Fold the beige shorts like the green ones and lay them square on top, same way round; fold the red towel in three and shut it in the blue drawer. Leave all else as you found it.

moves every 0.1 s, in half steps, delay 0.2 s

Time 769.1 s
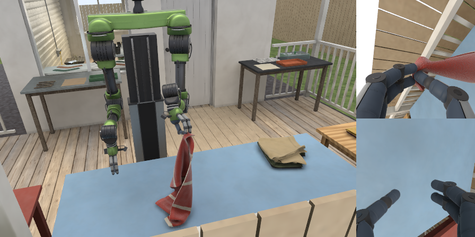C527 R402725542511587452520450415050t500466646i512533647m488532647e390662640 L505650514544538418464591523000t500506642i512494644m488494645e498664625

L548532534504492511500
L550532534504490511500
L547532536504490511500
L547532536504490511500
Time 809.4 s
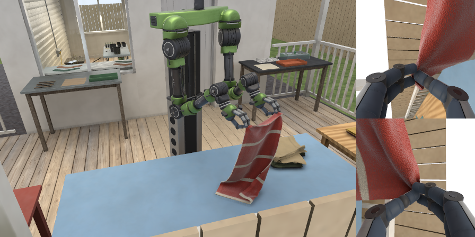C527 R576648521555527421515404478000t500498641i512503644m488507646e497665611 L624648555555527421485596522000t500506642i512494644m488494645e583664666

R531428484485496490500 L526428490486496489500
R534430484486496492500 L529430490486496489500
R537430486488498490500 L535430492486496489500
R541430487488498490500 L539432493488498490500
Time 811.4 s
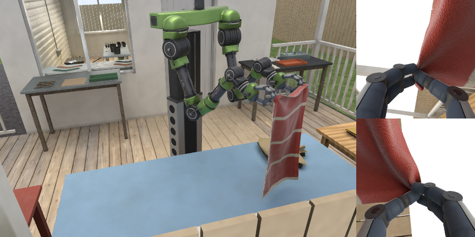C527 R601609513562493422496400505000t500498640i512502643m488507646e520659593 L647609550562493422505600494000t500506642i512494644m488494645e592659650

hold
hold
hold
hold
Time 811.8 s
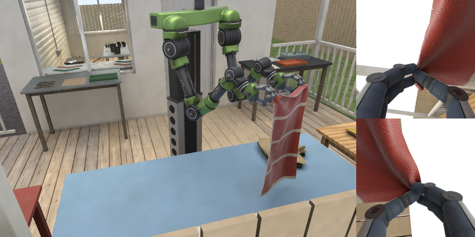C527 R601609513562493422496400505000t500498640i512502643m488507646e520659593 L647609550562493422505600494000t500506642i512494644m488494645e592659650

hold
hold
hold
hold
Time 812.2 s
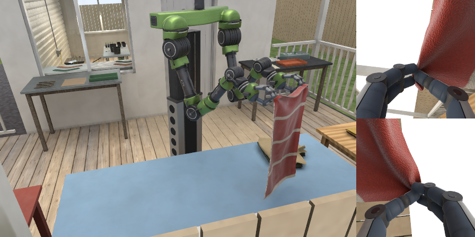C527 R601609513562493422496400505000t500498640i512502643m488507646e520659593 L647609550562493422505600494000t500506642i512494644m488494645e592659650

hold
hold
hold
hold
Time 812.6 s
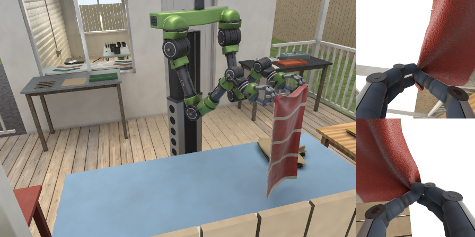C527 R601609513562494422496400505000t500498640i512502643m488507646e520659593 L647609550562493422505600494000t500506642i512494644m488494645e592659650

hold
hold
hold
hold
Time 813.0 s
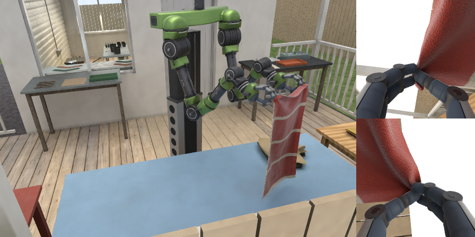C527 R601609513562494422496400505000t500498640i512502643m488507646e520659593 L647609550562493422505600494000t500506642i512494644m488494645e592659650

hold
hold
hold
hold
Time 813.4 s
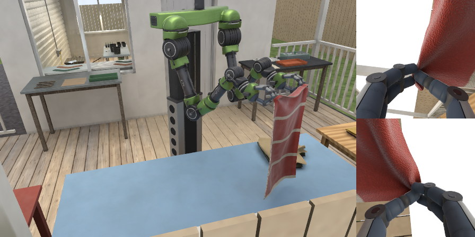C527 R601609513562494422496400505000t500498640i512502643m488507646e520659593 L647609550562493422505600494000t500506642i512494644m488494645e592659650

hold
hold
hold
hold
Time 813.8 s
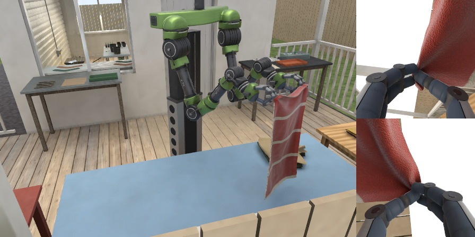C527 R601609513562494422496400505000t500498640i512502643m488507646e520659593 L647609550562493422505600494000t500506642i512494644m488494645e592659650

hold
hold
hold
hold
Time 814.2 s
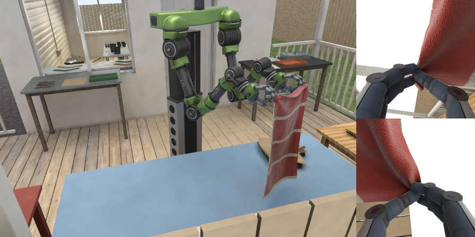C527 R601609513562494422496400505000t500498640i512502643m488507646e520659593 L647609550562493422505600494000t500506642i512494644m488494645e592659650

hold
hold
hold
hold
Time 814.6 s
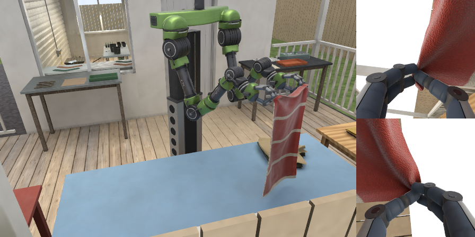C527 R601609513562494422496400505000t500498640i512502643m488507646e520659593 L647609550562493422505600494000t500506642i512494644m488494645e592659650

hold
hold
hold
hold
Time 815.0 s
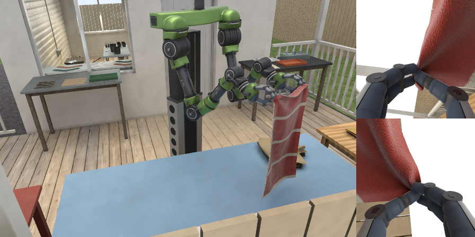C527 R601609513562494422496400505000t500498640i512502643m488507646e520659593 L647609550562493422505600494000t500506642i512494644m488494645e592659650

hold
hold
hold
hold
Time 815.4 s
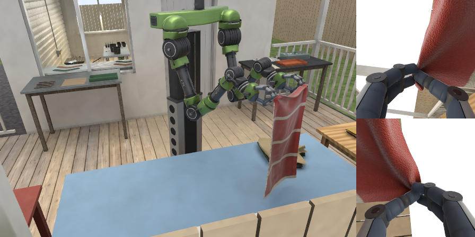C527 R601609513562494422496400505000t500498640i512502643m488507646e520659593 L647609550562493422505600494000t500506642i512494644m488494645e592659650

hold
B499499499
B497494497
B493487494
L493498499500500500500 B489480490
L487496497 B485473486
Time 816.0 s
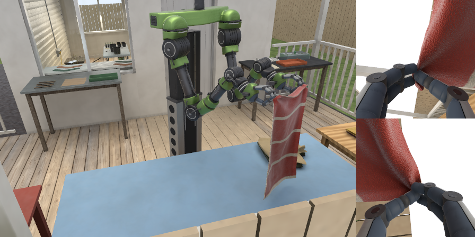C527 R600609513561494421497400505000t500498640i512502643m488507646e519659593 L646609549562493422504600494000t500506642i512494644m488494645e591659650

B481466483
B477460480
B474455477
B472451475
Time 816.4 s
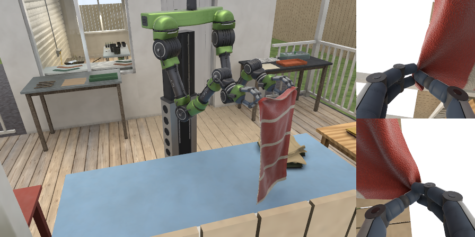C527 R579609508558494419497400506000t500498640i512502643m488507646e504660592 L627609542558493419504600494000t500506642i512494644m488494645e578659645

L498498503 B470447473
B467443470
B465440468
B463437468
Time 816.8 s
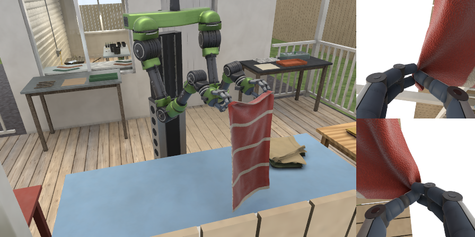C527 R548609501553494415497400506000t500498640i512502643m488507646e477660590 L598609533553493415504600494000t500506642i512494644m488494645e554659638

B463436467
B462435466
B462435466
B462435467
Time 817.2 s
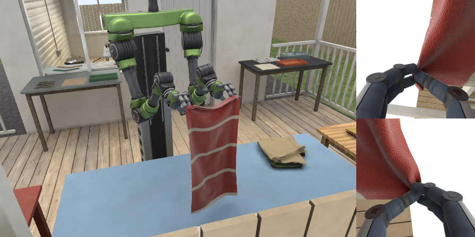C527 R497609496543493410498400506000t500498640i512502643m488507646e441660591 L550609521544493410503600494000t500506642i512494644m488494645e523659632

B463437468
B465440469
B467442470
B469446471
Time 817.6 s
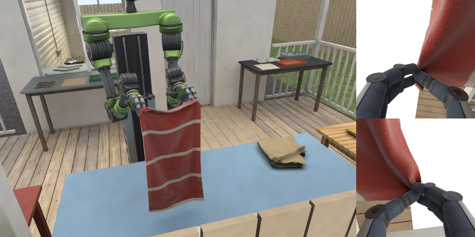C527 R451609495535494406498400506000t500498640i512502643m488507646e403659595 L506609515535493407503600493000t500506642i512494644m488494645e489659628

B471450474
B474455477
B477459480
B480465482
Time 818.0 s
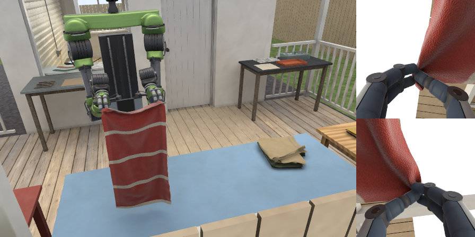C527 R416609497528493404498400506000t500498640i512502643m488507646e372659602 L473609514528493404502600493000t500506642i512494644m488494645e460659627

B484472485
B488479489
B492486493
B496492496
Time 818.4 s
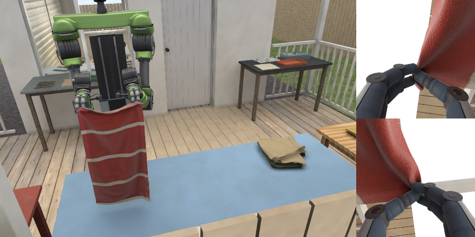C527 R390609501523493403499400506000t500498640i512502643m488507646e352659608 L448609515523493403502600493000t500506642i512494644m488494645e441659628

hold
hold
hold
hold
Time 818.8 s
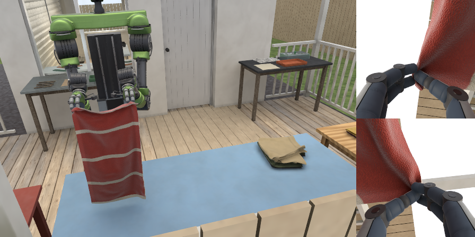C527 R384609502522494403499400506000t500498640i512502643m488507646e347659609 L442609515522493403502600493000t500506642i512494644m488494645e436659629

hold
hold
hold
hold
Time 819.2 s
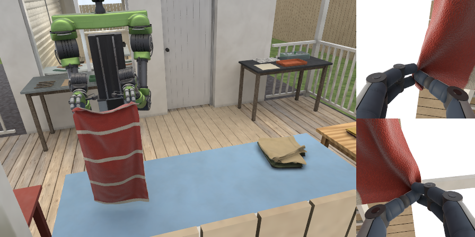C527 R385609502521493403499400506000t500498640i512502643m488507646e347659609 L442609515522493403501600493000t500506642i512494644m488494645e436659629

hold
hold
hold
hold
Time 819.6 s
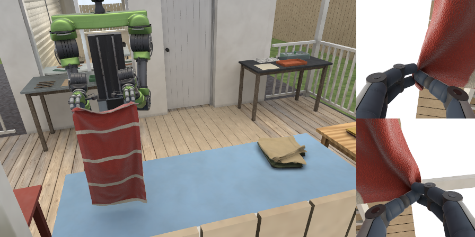C527 R385609502521494403499400506000t500498640i512502643m488507646e347659609 L442609515522493403501600493000t500506642i512494644m488494645e436659629

hold
hold
hold
hold
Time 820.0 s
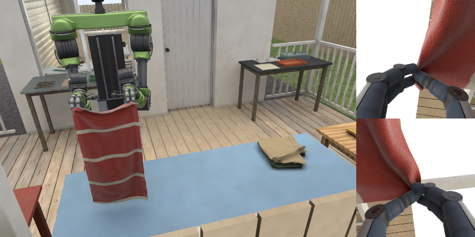C527 R385609502521493403499400506000t500498640i512502643m488507646e347659609 L442609515522493403501600493000t500506642i512494644m488494645e436659629

hold
hold
hold
hold
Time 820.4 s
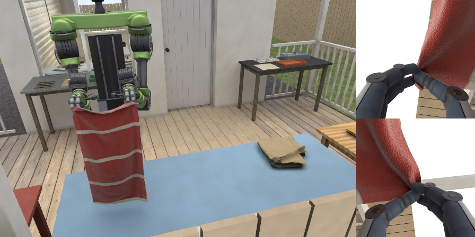C527 R385609502521494403499400506000t500498640i512502643m488507646e347659609 L442609515522493403501600493000t500506642i512494644m488494645e436659629

hold
hold
hold
hold
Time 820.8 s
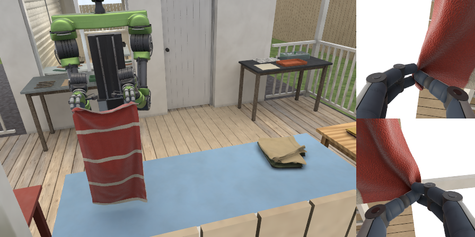C527 R385609502521493403499400506000t500498640i512502643m488507646e347659609 L442609515522493403501600493000t500506642i512494644m488494645e436659629

hold
hold
hold
hold
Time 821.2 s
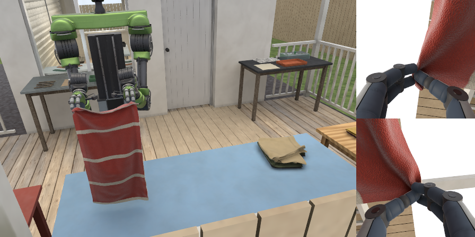C527 R385609502521494403499400506000t500498640i512502643m488507646e347659609 L442609515522493403501600493000t500506642i512494644m488494645e436659629

hold
hold
hold
hold
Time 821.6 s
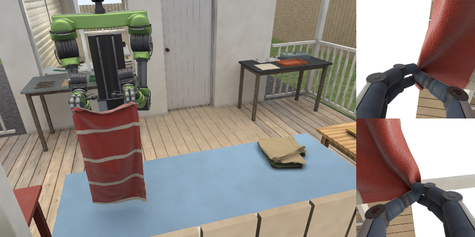C527 R385609502521493403499400506000t500498640i512502643m488507646e347659609 L442609515522493403501600493000t500506642i512494644m488494645e436659629

hold
hold
hold
hold
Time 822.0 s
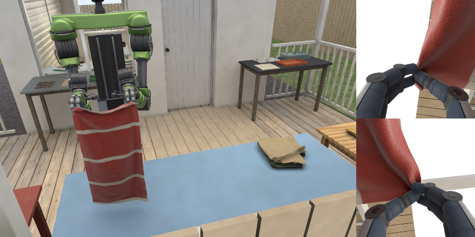C527 R385609502521494403499400506000t500498640i512502643m488507646e347659609 L442609515522493403501600493000t500506642i512494644m488494645e436659629

hold
hold
hold
hold
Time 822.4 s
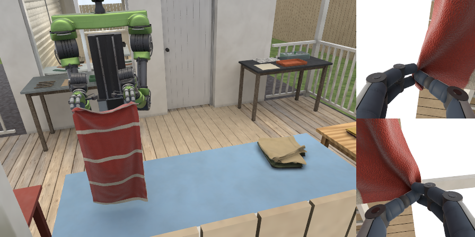C527 R385609502521494403499400506000t500498640i512502643m488507646e347659609 L442609515522493403501600493000t500506642i512494644m488494645e436659629

hold
hold
hold
hold
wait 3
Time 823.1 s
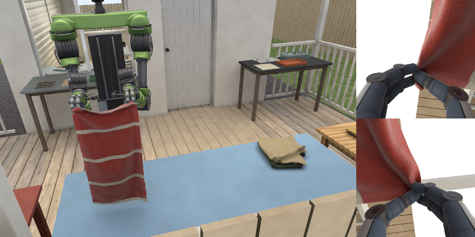C527 R385609502521494403499400506000t500498640i512502643m488507646e347659609 L442609515522493403501600493000t500506642i512494644m488494645e436659629

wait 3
R501508496 L500508498
R502520490502500500500 L502518492502500500500
R503534486 L503534488504500501500
R503546486504498501500 L503544488506498501500
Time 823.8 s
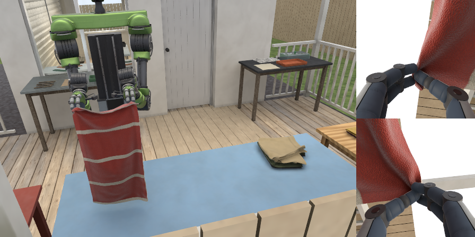C527 R385609502521493403499400507000t500498640i512502643m488507646e347659609 L442609515522493403501600493000t500506642i512494644m488494645e436659629

R500554498506498499500 L500554500506498501500
R497558514508498500500 L496558516506498501500
R491554539508498500500 L490556541508500502500
R486550562508500502500 L486550562508500502500
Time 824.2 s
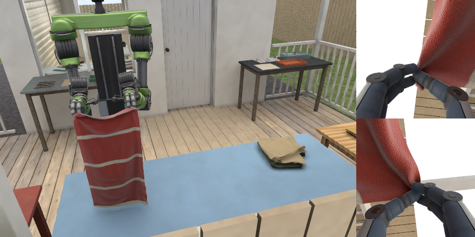C527 R385616499522495403499400505000t500498640i512502643m488507646e346660611 L443615513522495403501600495000t500506642i512494644m488494645e437659630

R482540578 L484542578
R481532584504500501500 L482534584504500501500
R480526586 L482528586504500501500
R480524586504500501500 L480524586
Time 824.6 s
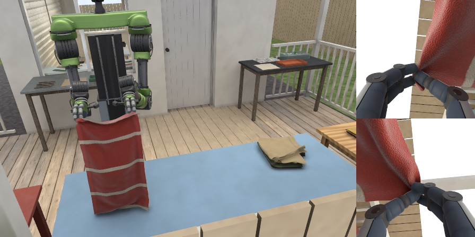C527 R384624506522500403500400500000t500498640i512502643m488507646e342663620 L441624520523499403500600499000t500506642i512494644m488494645e437662640

R481526584504500501500 L481526584504500501500
R481528580506500501500 L481528580506500501500
R482534576508500502500 L482534576508500502500
R483538574510500502500 L483538574510500502500
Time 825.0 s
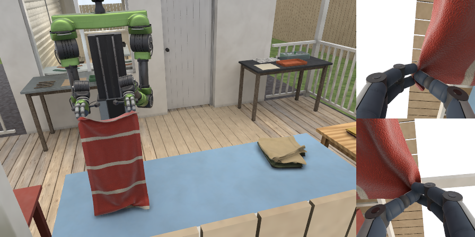C527 R381628519523501403500400499000t500498640i512502643m488507646e336665631 L438628532523501403500600501000t500506642i512494644m488494645e438665652

R483546572510500502500 L483546572510500502500
R484550570510500502500 L484550570510500502500
R485556566510500502500 L485556566510500502500
R483560564512500503500 L485560564512500503500
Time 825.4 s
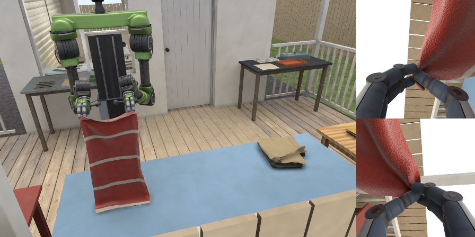C527 R378633529522505403501400495000t500498640i512502643m488507646e330665642 L436633542523505403499600505000t500506642i512494644m488494645e440665663

R487560556512500503500 L487560556510500502500
R489554549510500502500 L489556549510500502500
R491546539 L491546539508500502500
R493536529506500501500 L493536529
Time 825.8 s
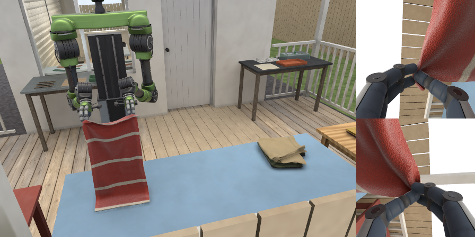C527 R376643540522512403502401488000t500498640i512502643m488507646e323664653 L433643553523512403497599511000t500506642i512494644m488494645e444664675

R495524519 L498524518504500501500
hold
hold
hold
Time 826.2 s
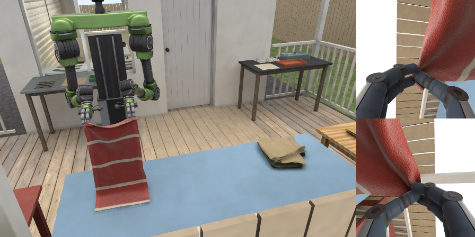C527 R375649544522515404503401485000t500498640i512502643m488507646e318662659 L432649558523515404497599514000t500506642i512494644m488494645e447663681

hold
hold
hold
hold
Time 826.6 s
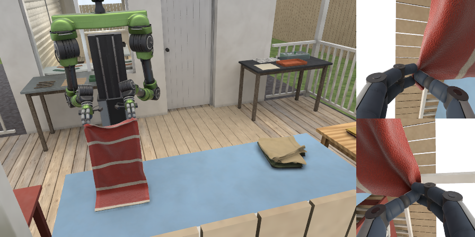C527 R375650545522516404503401485000t500498640i512502643m488507646e318662659 L432650558522516404496599515000t500506642i512494644m488494645e447663681

hold
hold
hold
hold
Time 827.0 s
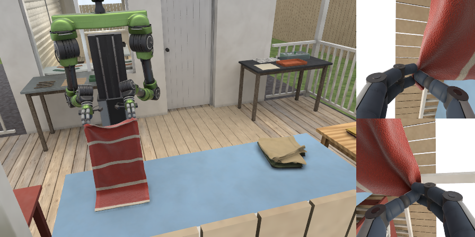C527 R375650545522516404503401485000t500498640i512502643m488507646e318662659 L432650558522516404496599515000t500506642i512494644m488494645e447663681

hold
hold
hold
hold
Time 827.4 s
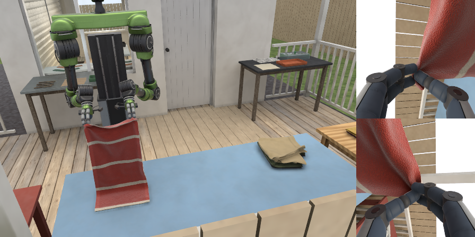C527 R375650545522516404503401485000t500498640i512502643m488507646e318662659 L432650558522516404496599515000t500506642i512494644m488494645e447663681

hold
hold
R498506508502500500500 L498504510502500500500
R496512516504500501500 L496512518504500501500
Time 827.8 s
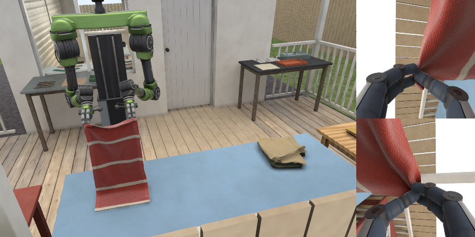C527 R375650545522516404503401485000t500498640i512502643m488507646e318662659 L432650558522516404496599515000t500506642i512494644m488494645e447663681

R494524527506500501500 L494524527506500501500
R491532537510500502500 L491534537510500502500
R489544547512500503500 L489544547512500503500
R487552555516500504500 L487552556516500504500
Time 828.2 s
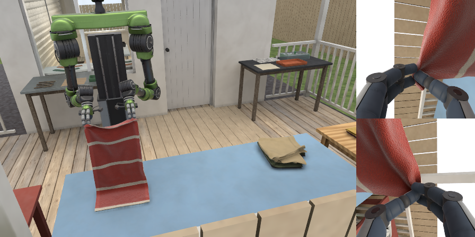C527 R374652547522517404504402483000t500498640i512502643m488507646e316661661 L432652560522517404496598517000t500506642i512494644m488494645e448663683

R486558560516500504500 L484556560518500504500
R486560562517500506500 L486560562518500504500
R486562562517500506500 L486560562518500504500
R486562562517500506500 L486562562518500504500
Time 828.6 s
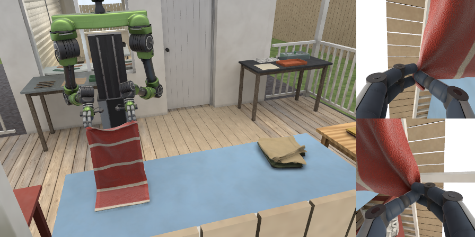C527 R373659554522524406505403476000t500498640i512502643m488507646e311659666 L430659568522524406494597524000t500506642i512494644m488494645e452661689

R486562562518500504500 L486562562518500504500
R486562562518500504500 L486562562519500505500
R486562562519500505500 L486562562519500505500
R484562560521500505500 L486562562521500505500
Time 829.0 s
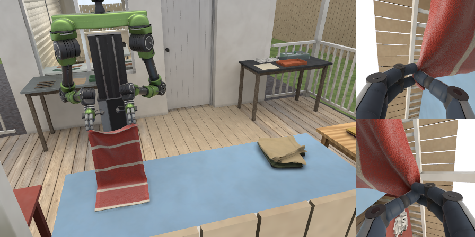C527 R371668562521532408508405469000t500498640i512502643m488506646e303655670 L428668576522532408493595531000t500506642i512494645m488494645e458658694

R486562560523500505500 L486562560521500505500
R486562560523500505500 L488562561523502505500
R486562560523500505500 L488562561523502505500
R486562560523500505500 L488562561523500505500
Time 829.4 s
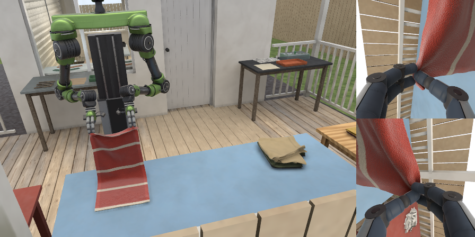C527 R368679573520543412510410458000t500498640i512502643m488506646e296651672 L425679586521543412490590542000t500506642i512494645m488494645e464656697

R486562560523500505500 L486562560523500505500
R484562560523500505500 L486564560523500505500
R484564560523498505500 L486564558525500506500
R484566558525498506500 L486564558525500506500
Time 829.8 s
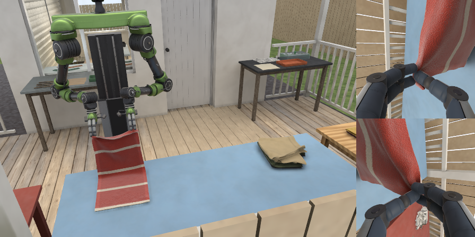C527 R366689582519554418512416448000t500498640i512502643m488506646e290648671 L423688596519554418488584552000t500506642i512494645m488494645e469653698

R486566558525500506500 L487566556525500506500
R487564555525500506500 L487566556525500506500
R488560551523500505500 L488562551523500505500
R490554545521500505500 L490554545521500505500t500482490
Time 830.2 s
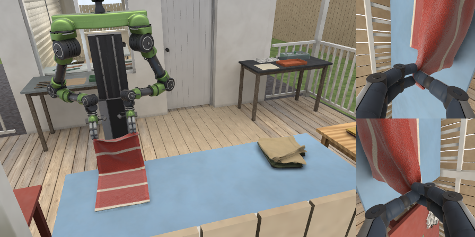C527 R364697590518563424515422439000t500498640i512502643m488506646e286646670 L421697604518563424486578561000t500506642i512494645m488494645e473652698

R491544537518500504500 L492544535518500504500
R493534529514500503500 L494532527514500503500
L496520518
hold
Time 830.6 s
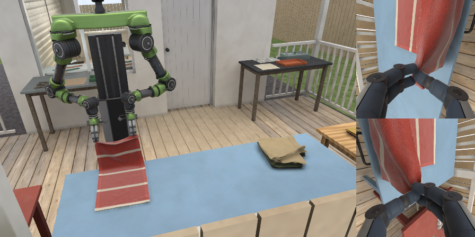C527 R362708599515573433517431429000t500498640i512502643m488506646e284646669 L419708612516573433484569571000t500506642i512494645m488494645e475652697

R499504504 L499504504
R500502502502500500500
hold
hold
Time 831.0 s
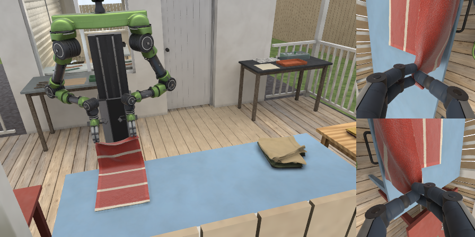C527 R362710601515575436517434427000t500498640i512502643m488506646e283646668 L419710614515575436483566573000t500506642i512494645m488494645e475652697

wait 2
R500500498 L500500498
L499500498
hold
R500500498
